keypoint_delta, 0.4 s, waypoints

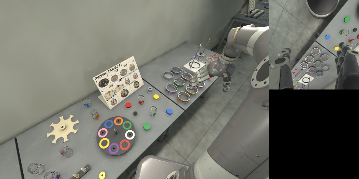R 423 491 462, 0 100 0, -97 0 25, 152, tips 0 -92 176, 30 90 178, 0 90 178, -30 90 178. Base. Camera 855, 0 75 66, 100 0 0

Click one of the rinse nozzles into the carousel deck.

R500500500500500500500500500i500500500m500500500r500500500 B500500644
